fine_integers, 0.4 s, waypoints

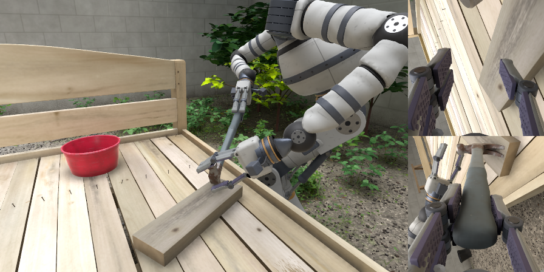R 197 141 227, -6 90 -44, -3 -44 -90, 32. L 195 480 149, 85 9 -51, -51 -1 -86, 54. Camera 14 1057 470, 31 -89 -33, -95 -32 -1
19740,14099,22675,-20291,-47,777,3208,19518,48001,14937,-16255,15255,-8307,5408

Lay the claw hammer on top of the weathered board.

19707,14129,22787,-20025,-46,730,2196,15816,42459,15044,-16774,12017,-9659,5409
